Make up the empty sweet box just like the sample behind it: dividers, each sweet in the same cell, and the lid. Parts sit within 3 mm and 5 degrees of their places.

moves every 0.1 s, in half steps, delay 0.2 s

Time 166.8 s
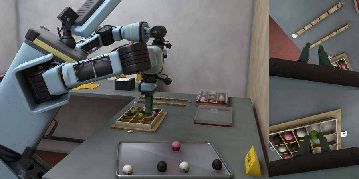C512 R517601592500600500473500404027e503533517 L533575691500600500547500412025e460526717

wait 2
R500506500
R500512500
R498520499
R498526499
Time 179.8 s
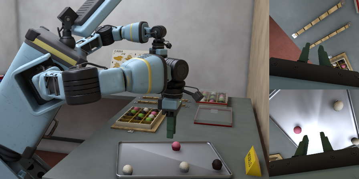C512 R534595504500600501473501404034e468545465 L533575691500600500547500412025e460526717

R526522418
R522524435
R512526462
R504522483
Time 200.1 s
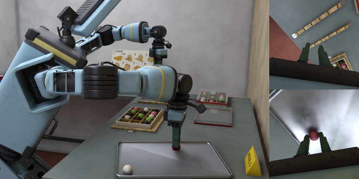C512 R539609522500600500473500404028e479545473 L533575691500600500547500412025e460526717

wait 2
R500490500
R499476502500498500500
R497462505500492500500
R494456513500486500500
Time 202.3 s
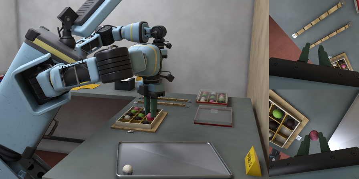C512 R517594559501600500563500423026e489534487 L533575691500600500547500412025e460526717

R469502551502464501500
R469504551500464500500e521488544
R469510551500464500500
R472512551500464500500
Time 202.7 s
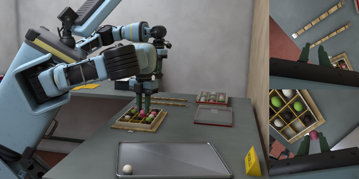C512 R510594571500600501582500443026e494533495 L533575691500600500547500412025e460526717

R477516540500470500500
R484520530500476500500
R491520516502486501500
R497518505502492501500
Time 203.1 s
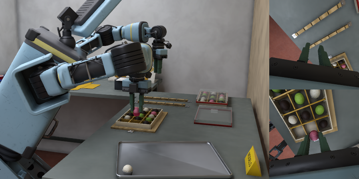C512 R504597581500600500594500466026e498533505 L533575691500600500547500412025e460526717

R500512500
hold
hold
hold
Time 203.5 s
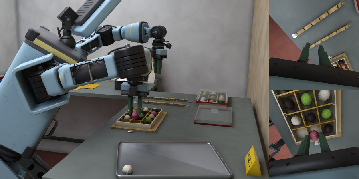C512 R503601583500600501596500474026e500535506 L533575691500600500547500412025e460526717

R500504497
R500512497
R498522499
R498528499
R500526500498500499500
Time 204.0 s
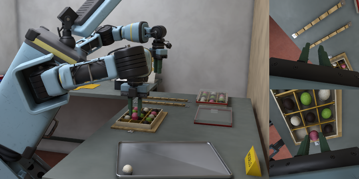C512 R503602583500600501596500474026e500535506 L533575691500600500547500412025e460526717

R500520500
R500514500
R500508500500500500504
R500504500
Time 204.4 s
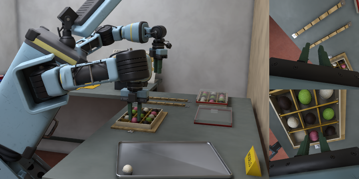C512 R502607583500600500596500474026e501538507 L533575691500600500548500412025e460526717

hold
hold
hold
hold
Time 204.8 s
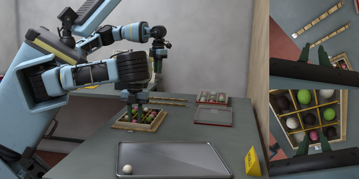C512 R502609583500600500596500474030e501539507 L533575691500600500547500412025e460526717

R500488500
R501474496e493482493
R502462477e483474476
R502456452500500500505
R501462425
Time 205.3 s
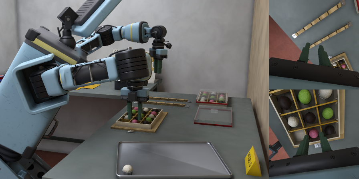C512 R503605582500600500596500474030e501537507 L533575691500600500547500412025e460526717

R503472402
R503480392
R501484391
R500488392e424522413
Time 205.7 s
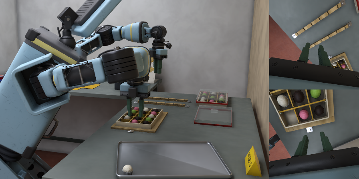C512 R503597565501600500596500473035e492535491 L533575691500600500547500412025e460526717

R500492392e420524422
R499494390e414532425
R498496388e411540432
R497498390e411542442
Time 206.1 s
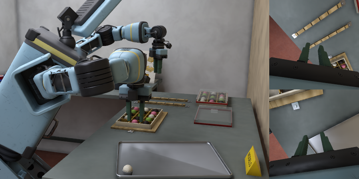C512 R503595541501600500596499474035e475541471 L533575691500600500547500412025e460526717

R495500392
R493502392
R492504389
R493506392
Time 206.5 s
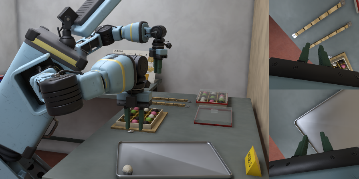C512 R503594516501600500596499473035e456550458 L533575691500600500547500412025e460526717

R491508391
R492512394
R489518397
R490522413
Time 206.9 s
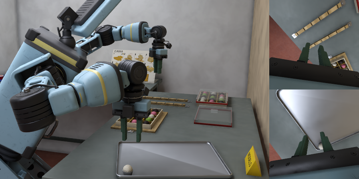C512 R501596493501600500596499473035e438559453 L533575691500600500547500412025e460526717

R492524431e466520500
R495524458
R499522480500500500500
R499514494
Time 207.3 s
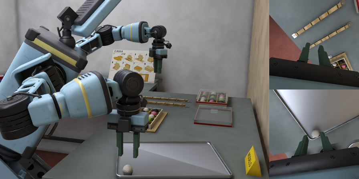C512 R499601475501600500596499473035e427563452 L533575691500600500547500412025e460526717

R500504500
hold
hold
hold
R500508500
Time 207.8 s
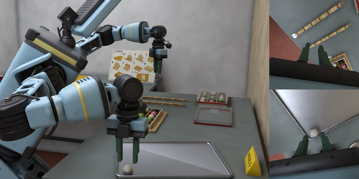C512 R498603474501600500596499473035e425564453 L533575691500600500548500412025e460526717

R501516498
R501522498
R500524500
R500520500
R500512500
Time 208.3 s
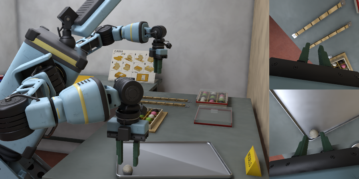C512 R499606473501600500596499473035e425564453 L533575691500600500547500412025e460526717

hold
hold
R500500500500500500497
R500500500500500500496
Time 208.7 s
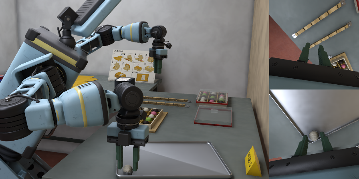C512 R499609473501600500596499473035e424564453 L533575691500600500547500412025e460526717

hold
R500500500500500500497
hold
R500500500500500500497
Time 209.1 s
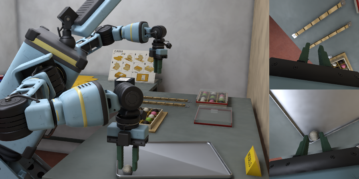C512 R499609473501600500596499473031e424564453 L533575691500600500547500412025e460526717

hold
hold
R500500500500500500496
R500500500500500500509
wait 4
R500488500
R500474503
R502458514
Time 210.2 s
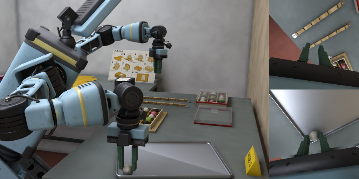C512 R499609473501600500596499473027e424564453 L533575691500600500547500412025e460526717

R508450530
R513454561
R517464588
R516474602
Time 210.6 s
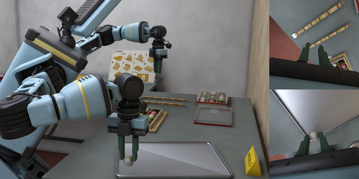C512 R499601477501600500596499473027e427563452 L533575691500600500547500412025e460526717

R515480604
R511486606
R508488606
R506490607e579464526 Le500502500
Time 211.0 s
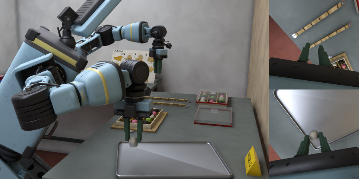C512 R503595497501600499596499473027e441557454 L533575691500600500547500412025e460526717

R503492607e579460534
R498492606e579458541
R496494607
R491496606
